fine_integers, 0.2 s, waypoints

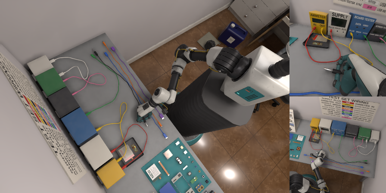R 366 -344 -5, 28 31 -91, 74 -67 0, 1, tips 18 35 105, 23 57 106, 6 43 72, -10 40 63, -21 39 57. Base. Camera 640 -416 1118, -35 0 -94, -51 84 18
36559,-34365,-521,-26615,-11770,-5889,68,1780,3456,10457,2279,5738,10638,595,4311,7164,-968,4012,6315,-2146,3944,5699,0,0,0

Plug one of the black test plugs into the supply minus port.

36515,-34374,-583,-26612,-11760,-5892,0,1907,4930,9757,2156,4316,9788,595,4311,6864,-973,4045,6104,-2046,4044,5499,-10,-3,-2
